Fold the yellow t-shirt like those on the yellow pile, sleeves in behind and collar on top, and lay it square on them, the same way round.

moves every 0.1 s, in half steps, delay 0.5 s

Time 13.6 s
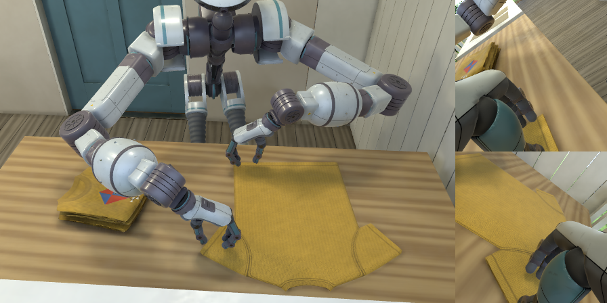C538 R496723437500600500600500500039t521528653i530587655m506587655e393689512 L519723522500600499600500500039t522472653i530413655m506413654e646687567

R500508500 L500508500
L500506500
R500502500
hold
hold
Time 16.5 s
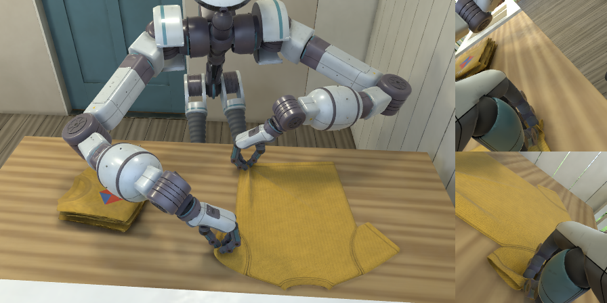C538 R499729438500600500600500500000t522554649i530571653m506568651e395692513 L521728523500600499600500500000t523446648i530427653m506430651e647689569

Rm501494498 Lm501505499
Ri501479491 Li499520493
Rt504522490m500493497
Rt503523490i500478491 Lt502479491i498520492m500505498
Lt502478491
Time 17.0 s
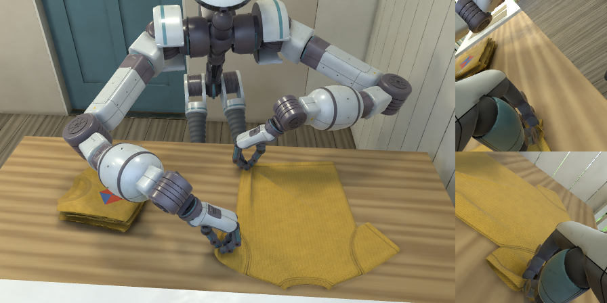C538 R500729438500600500600500500000t522554650i529570654m506567652e395692512 L521728523500600499600500500000t523446649i530428654m506433651e648688570

Lt502477490i498520492m500505498
Rt502524489m501494497
Lm501506498
R502498499 L500502500i499521491
R502494499499500503500 L503500501501500502500m500506497
R504488500 L503498501t502476489
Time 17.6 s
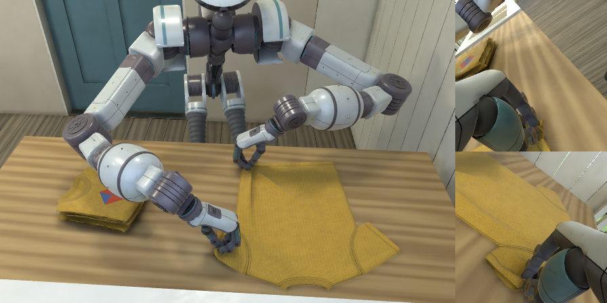C538 R500729438500600500600500500000t523554651i532569655m506565652e395692512 L521728523500600499600500500000t523446650i530428654m506434652e648688570

R507482501500500504500 L503496501502500504500i497521491
R511476500501500506500 L503492501500500504500
R513472499501500506500 L504490500500500504500
R518464501501500506500 L506488499501500506500i499522491
R522460501500500509500 L508488499500500509500
R531456501500500511500 L511486500500500509500
R539452500500500511500e541458473 L513486501500500509500
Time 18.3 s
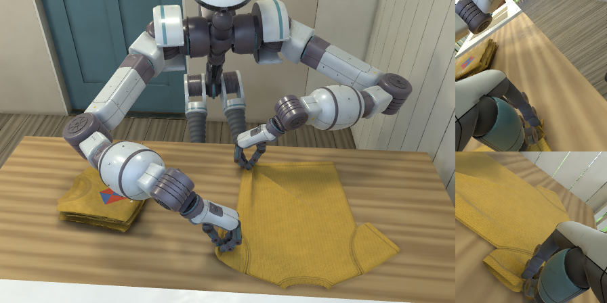C538 R500727438498600500600502500000t523554651i532569655m506565652e396690511 L522728523499600500600501500000t523446650i532429654m506436652e648688571

R543454498501500513500 L513486501500500511500
R548458499499500513500 L513486501500500511500
R551464502499500512500 L518488501500500511500
R553468501499500512500 L518490501500500511500
R557474501499500512500 L518492501500500511500
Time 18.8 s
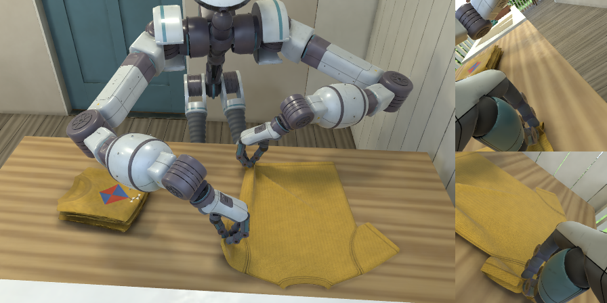C538 R505717438491600500600509500000t523554651i532569655m506565652e402684507 L523725523492600500600508500000t523446650i530428655m506436652e650688575

R559478500501500513500 L518494501500500509500
R562486501501500513500e568470485 L520494500500500509500
R561490499499500512500e568466485 L520494500500500511500
R562496501499500512500 L520498500500500511500
R562502501499500512500 L520500500500500511500
